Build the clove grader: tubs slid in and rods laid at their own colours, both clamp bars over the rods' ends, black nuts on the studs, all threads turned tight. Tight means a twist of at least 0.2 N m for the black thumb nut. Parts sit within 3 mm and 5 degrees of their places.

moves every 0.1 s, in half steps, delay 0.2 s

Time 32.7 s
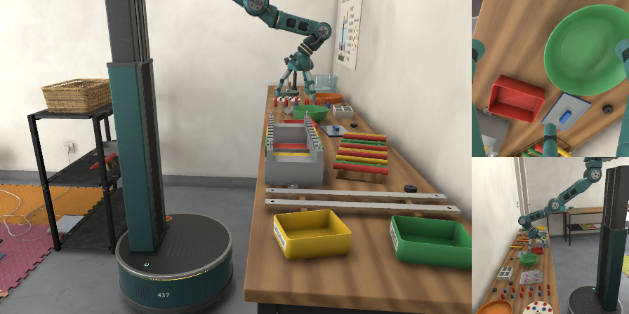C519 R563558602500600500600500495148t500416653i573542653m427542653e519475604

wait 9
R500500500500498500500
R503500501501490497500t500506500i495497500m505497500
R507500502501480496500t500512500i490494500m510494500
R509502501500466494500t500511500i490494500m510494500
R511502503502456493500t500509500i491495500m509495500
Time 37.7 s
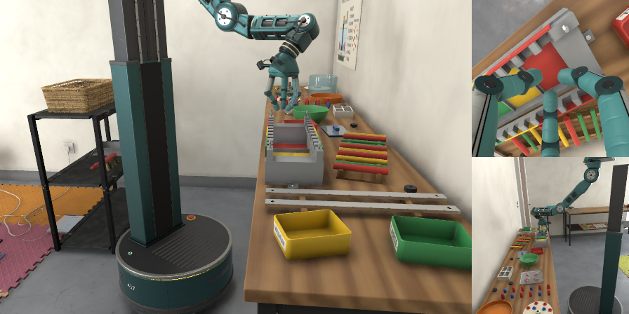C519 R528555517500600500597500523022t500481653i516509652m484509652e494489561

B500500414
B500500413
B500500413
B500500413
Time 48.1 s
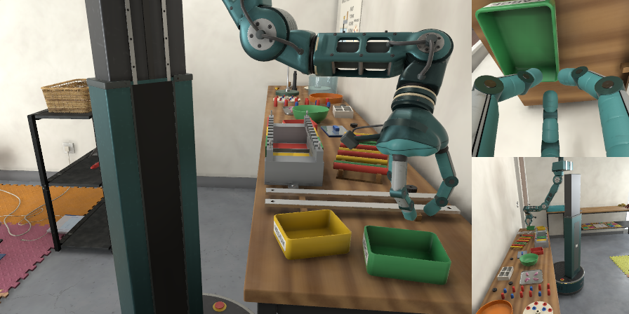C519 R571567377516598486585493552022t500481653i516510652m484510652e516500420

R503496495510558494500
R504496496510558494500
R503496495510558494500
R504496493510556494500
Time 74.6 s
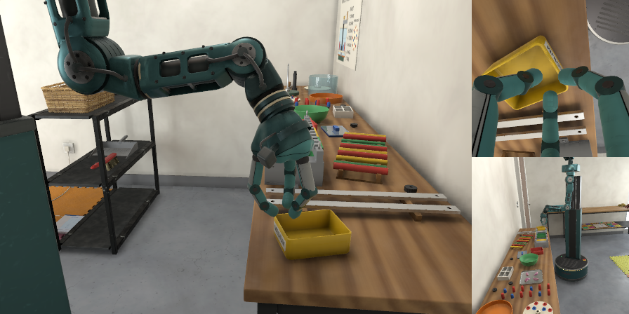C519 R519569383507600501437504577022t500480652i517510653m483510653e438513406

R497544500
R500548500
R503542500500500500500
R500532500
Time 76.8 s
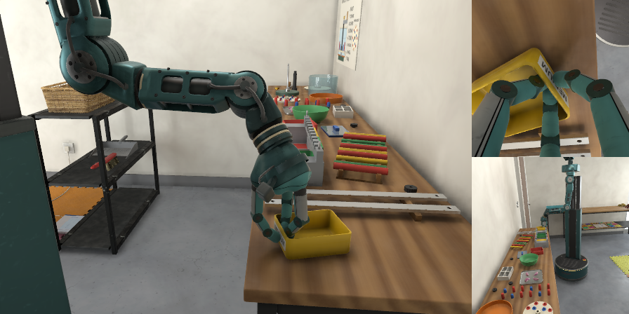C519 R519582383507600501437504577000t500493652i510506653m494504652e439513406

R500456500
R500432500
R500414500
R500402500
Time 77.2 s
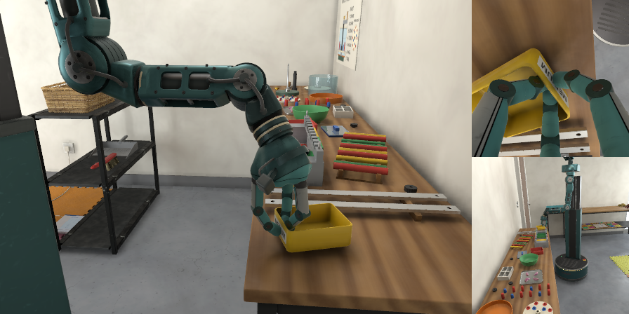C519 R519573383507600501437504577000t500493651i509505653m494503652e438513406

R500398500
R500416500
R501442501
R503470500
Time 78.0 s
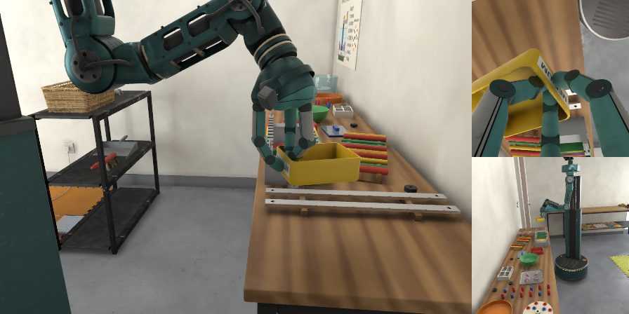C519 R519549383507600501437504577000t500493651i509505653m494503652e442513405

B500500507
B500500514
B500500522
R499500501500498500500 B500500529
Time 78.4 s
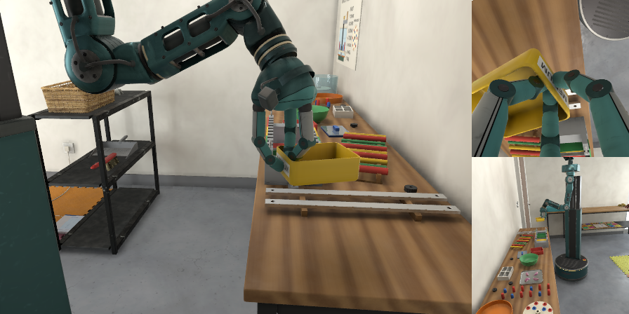C519 R519549384507600501436504577000t500493651i509505653m494503652e441513406

B500500537
B500500543
B500500549
B500500555
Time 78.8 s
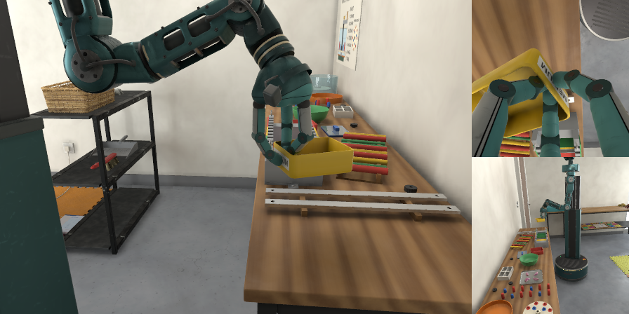C519 R519549395507600502427503568000t500493651i509505653m494503652e440513408

R498500501 B500500561
B500500566
B500500571
R501498502 B500500574
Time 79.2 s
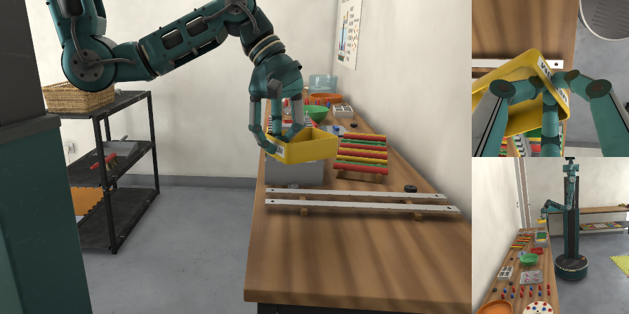C519 R516549413506600503416503554000t500493651i509505653m494503652e436513411

B500500578
B500500580
B500500582
B500500584
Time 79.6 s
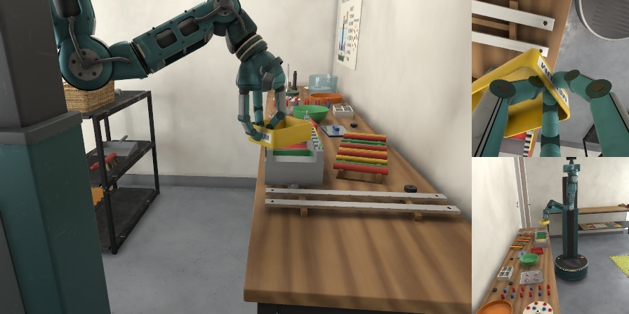C519 R510549432505600504407503537000t500493651i509505653m494503652e431513415

B500500586
R498500500 B500500585
B500500585
B500500584
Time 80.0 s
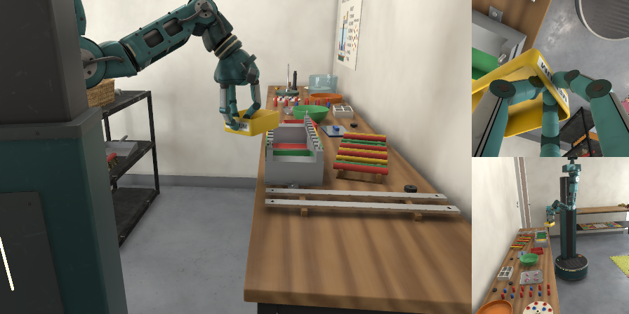C519 R497549453504600505401503512000t500493651i509505653m494503652e424513417

B500500581
B500500579
B500500576
B500500572
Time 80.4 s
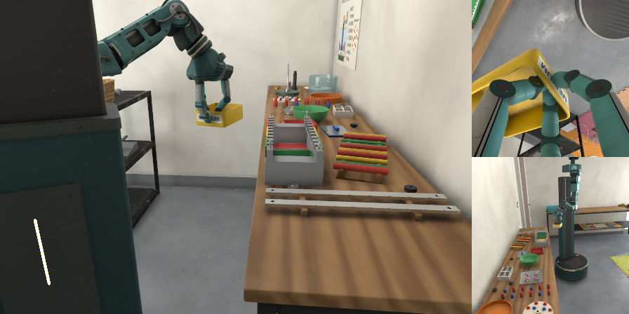C519 R476549472503600506401503484000t500493651i509505653m494503652e418513417

B500500567
B500500562
B500500557
R503500499 B500500551
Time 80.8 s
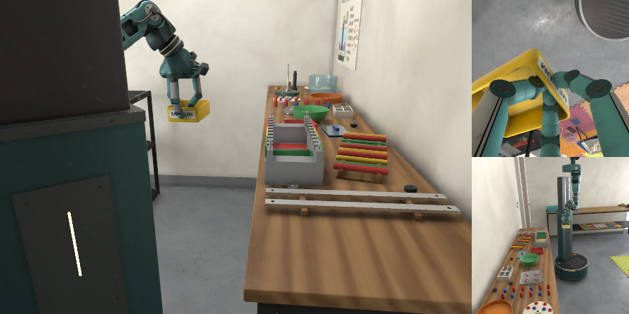C519 R460549481501600507406504467000t500493651i509505653m494503652e412513416

B500500546
B500500539
R500498500 B500500532
B500500524
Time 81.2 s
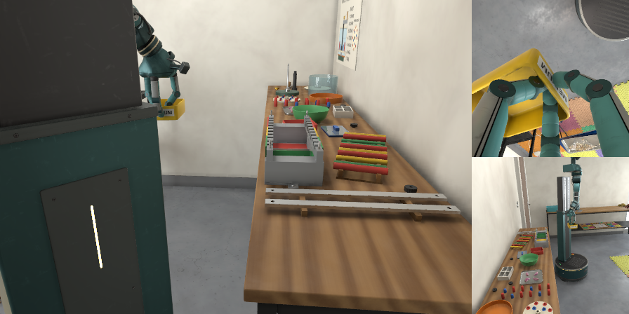C519 R447549486500600507412503453000t500493651i509505653m494503652e409513415

B500500517
R503500499 B500500510
B501500503
B503500495
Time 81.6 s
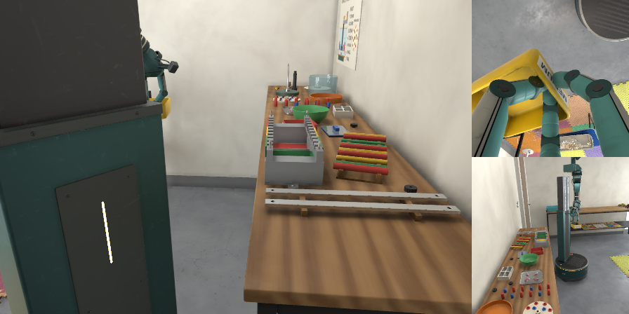C519 R440549488500600507415504447000t500493651i509505653m494503652e407513414

B507500487
B512500480
B516499474
B520499467
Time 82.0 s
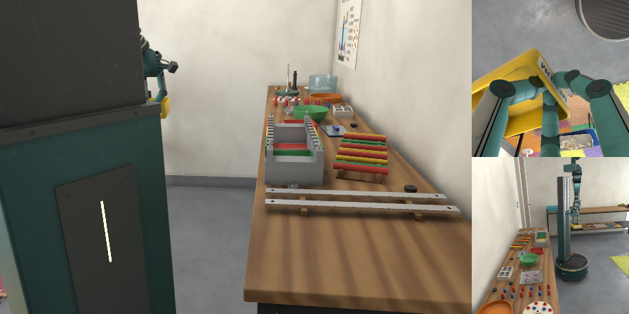C519 R441549488500600507414503449000t500493651i509505653m494503652e406513417

R499500502500502500500 B524499461
B528499456
B531498450
B534498444
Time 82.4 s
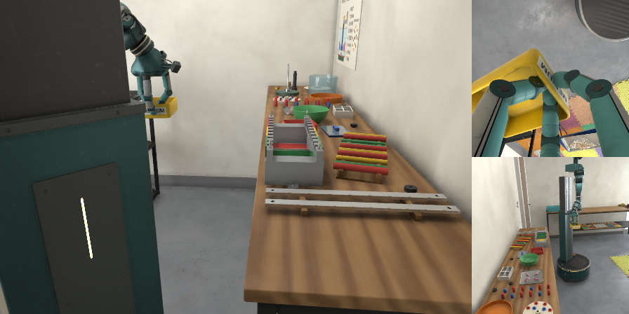C519 R445549493501600507408503460000t500493651i509505653m494503652e402513425

B537498440
B540497436
B543497430
R502500501 B546497428
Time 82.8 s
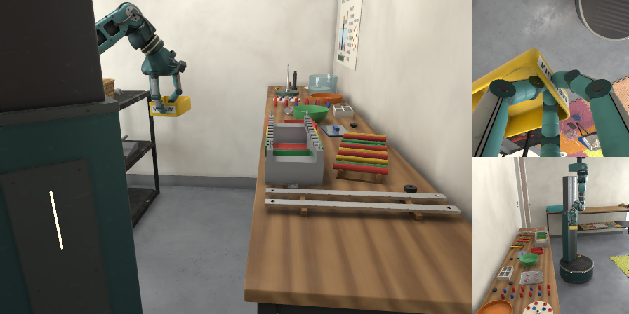C519 R452549498502600507403503478000t500493651i509505653m494503652e398513439

B547497425
B549496420
B550496418
B552496417
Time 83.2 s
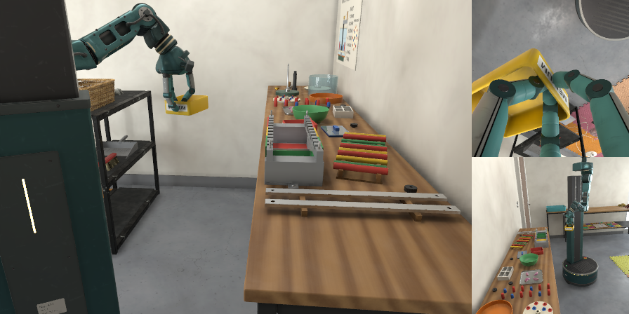C519 R462549502504600506400503501000t500493651i509505653m494503652e396513458

B552496417
B552495415
B552495415
B552495417
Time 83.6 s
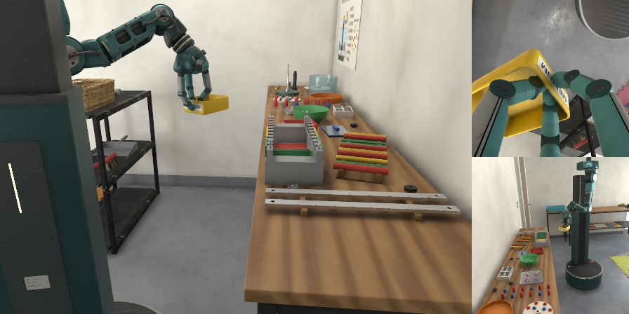C519 R473549505505600505403503523000t500493651i509505653m494503652e399513478

B552496419
B550496420
B548496423
B547496424
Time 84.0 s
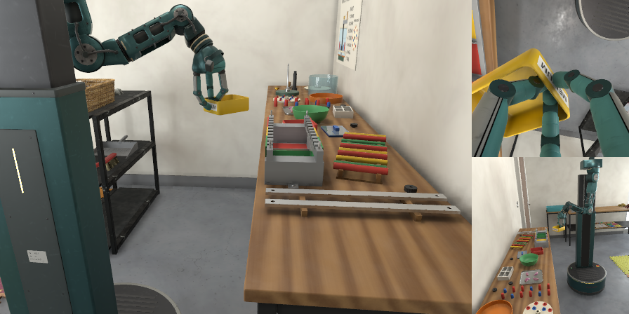C519 R485549505506600504411503546000t500493651i509505653m494503652e406513498

B545496429
B542496433
B539497438
B537497443
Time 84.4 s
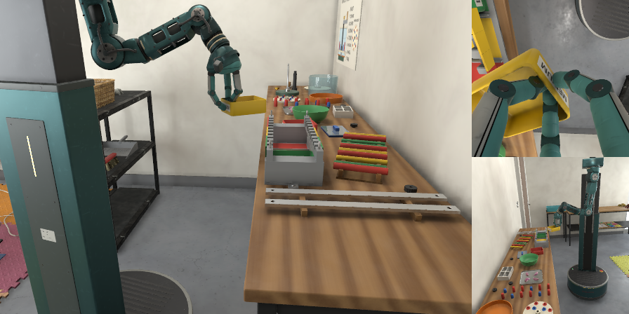C519 R495549502506600502424503565000t500493651i509505653m494503652e417513512

B533497448
B530498454
B526498461
B523498467
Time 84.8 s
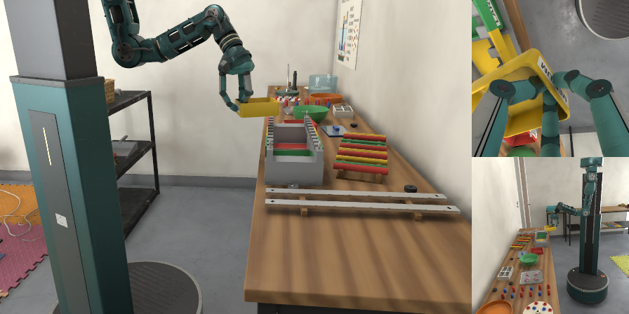C519 R503549497507600501438503578000t500493651i509505653m494503652e427513522

R499500502 B518498473
B514499480
B510499486
R498498499 B506499491
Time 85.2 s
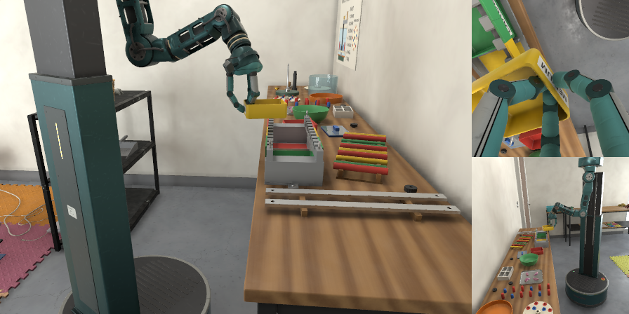C519 R507549495507600500446503584000t500493651i509505653m494503652e434513526

hold
hold
hold
hold
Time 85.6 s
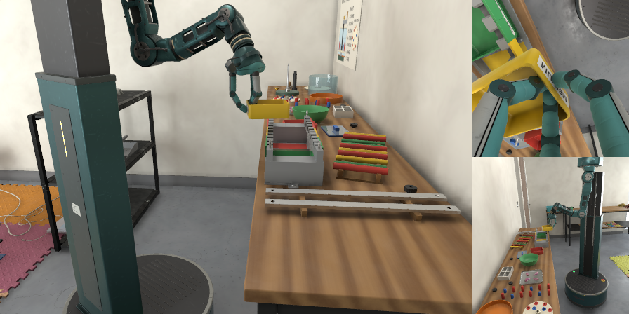C519 R508549495507600500447503585000t500493651i509505653m494503652e435513527

hold
hold
hold
hold
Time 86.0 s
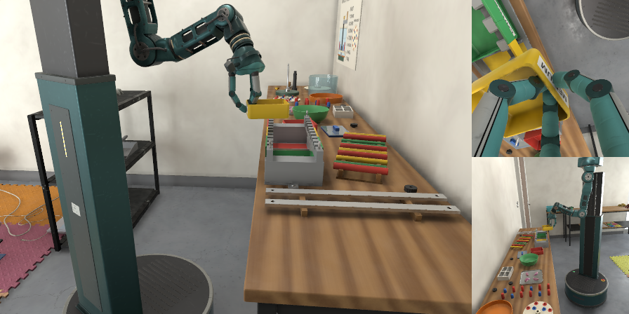C519 R508549494507600500448503585000t500493651i509505653m494503652e435513527

R485506504500504500500 B500500500
R469514510500508500500
R452524518500510500500
R438536524500514500500
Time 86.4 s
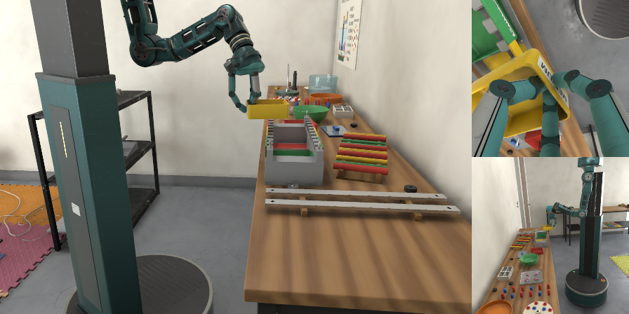C519 R505551495507600500450503587000t500493651i509505653m494503652e432513528

R439560522500514500500
R450582517500512500500
R469588510
R487582505500502500500
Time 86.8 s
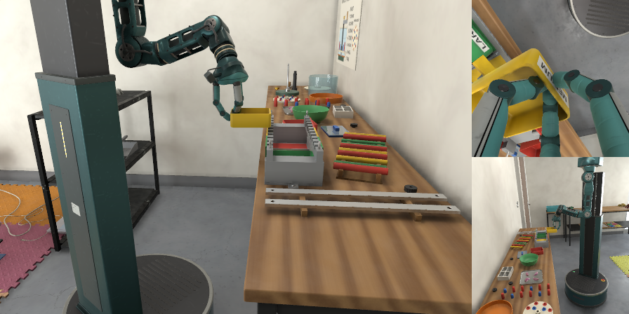C519 R494561499507600499458503591000t500493651i509505653m494503652e418513532

R496564502
R499544502
R500522500
hold
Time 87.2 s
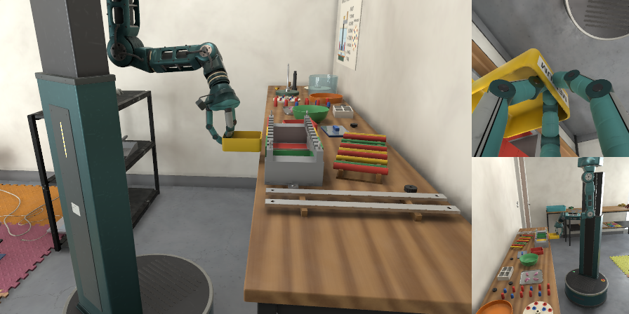C519 R491577500507600499459503591000t500493651i509505653m494503652e417513532

hold
hold
R519504496502502501500
R541508494
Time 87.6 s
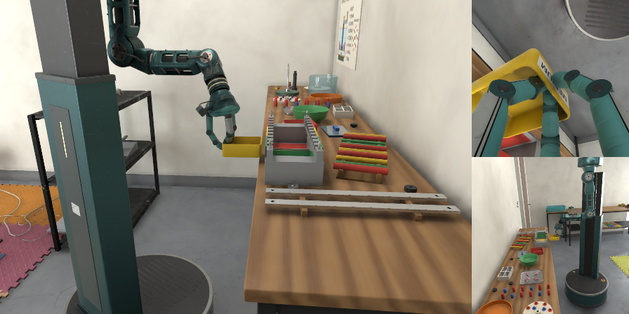C519 R491578500507600499459503591000t500493651i509505653m494503652e417513532

R552506491502502501500
R553504493502500501500
R552502494
R551502493
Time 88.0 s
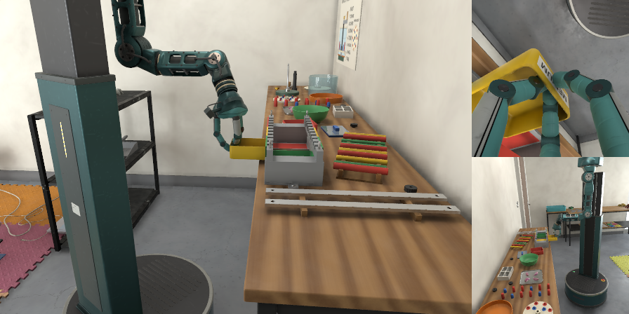C519 R500580499506600500460502592000t500493651i509505653m494503652e427513529

R547502495
R541500496
R524500497
hold
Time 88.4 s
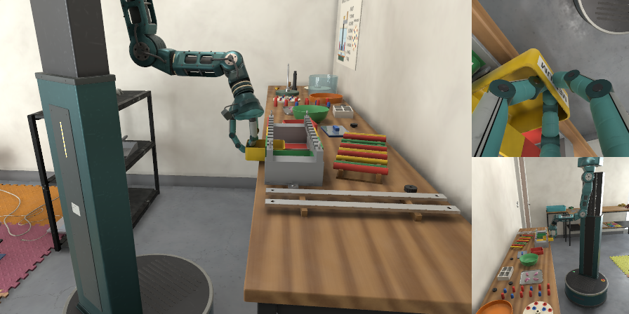C519 R511580498506600501460502592000t500493651i509505653m494503652e437512527

hold
hold
hold
Rt500511494
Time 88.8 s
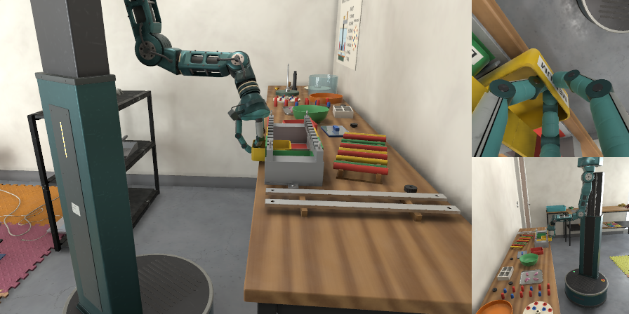C519 R512580497506600501460502592000t500493651i509505653m494503652e438512527

Rt500506496i487492492m510494493
Rt500498499i497498497m500500498
Rt500492500i504502499m493504500
Rt500491501i505503500m492505501
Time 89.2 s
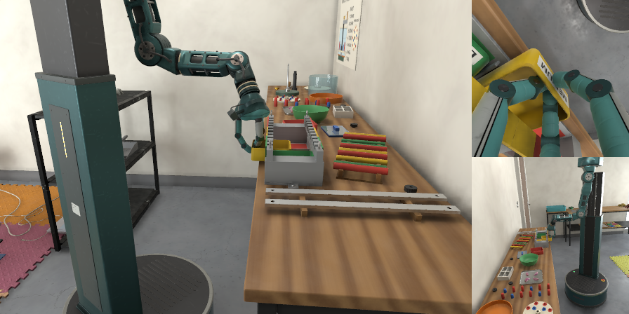C519 R512580497506600501460502592001t500492652i510506653m494504652e438512527

Rt500492502m492505501
R500496500t500497501m496503501
R502484501m499501500
R500470500501500498500t500501500
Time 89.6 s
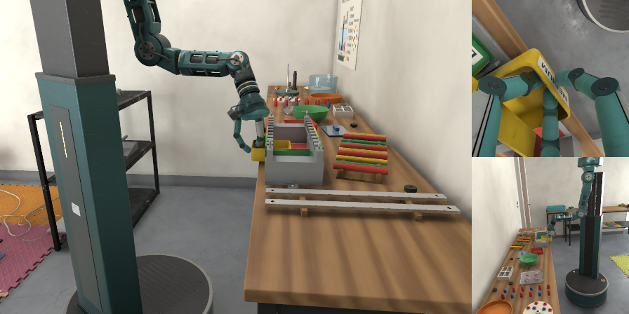C519 R512580497506600501460502592017t500483653i514508652m485508652e438512527

R490466501499502487500
R478472497495504475500
R468486498492506461500
R465498495489508452500
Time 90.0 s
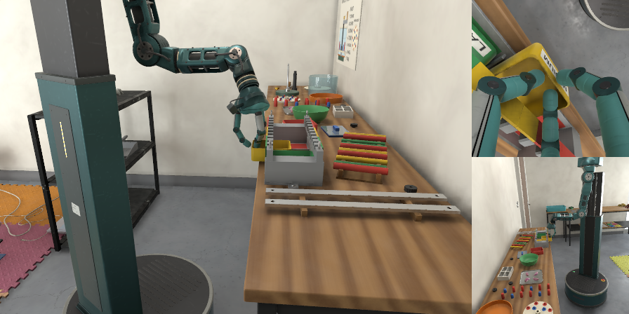C519 R511574497515599499462506592017t500484653i515508653m485509652e431513529

R469508496489508449500
R479516495489508449500i499500500
R488522497490506454500
R494522498492506461500
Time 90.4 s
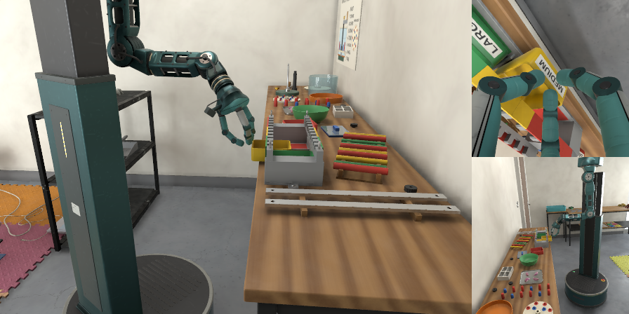C519 R505574496549587490473526593017t500484653i515508653m485509652e411512534

R496522499493506464500
R497520498491506463500
R497518498491506463500
R498516499494504467500
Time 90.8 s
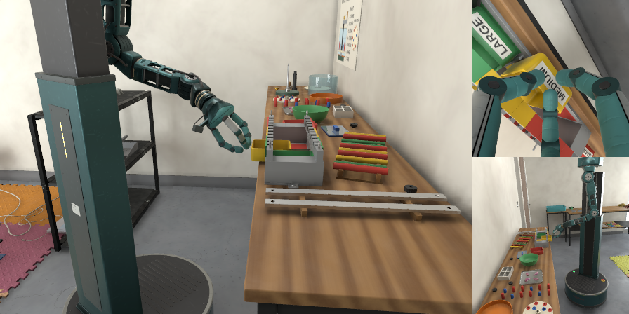C519 R504579495568572485483535592016t500484653i514508652m485509652e406511535

R499512497495504472500
R501506498496502481500
hold
hold
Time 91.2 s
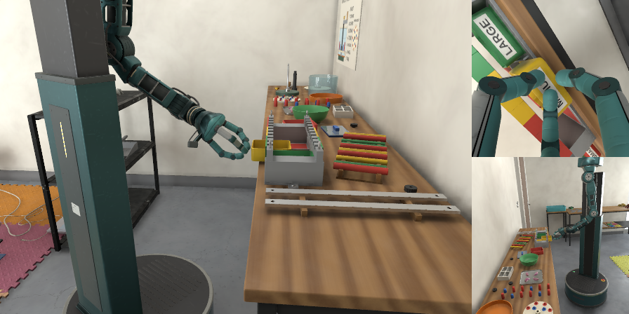C519 R504581495581555479495542591016t500484653i514508652m485509652e410512533

hold
R503498499t500501500
R514498497t500502499i498499499m502499499
R529500496t500506497i493496496m507496496
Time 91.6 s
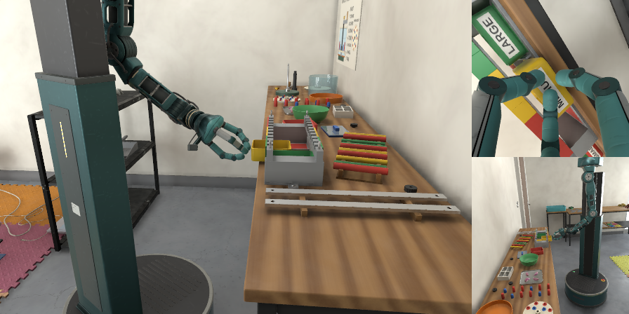C519 R504581495582553479496542591016t500484653i514508652m485509652e410512533

R539500495t500501499i498499499m501499499
R542500495t500504498i494497497m505497497
R543500493t500507497i491495495m509495495
R541500494t500510495i488493492m512493493
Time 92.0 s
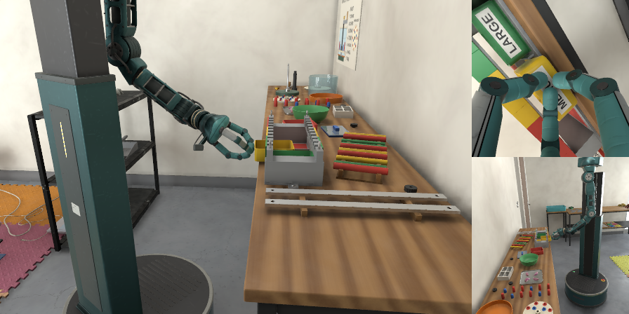C519 R512581494582553479496542590008t500487651i510506650m489506650e416513532

R534500496i491495494
R524500497t500494503i506504504m494503504
R513500499
Rm494503504
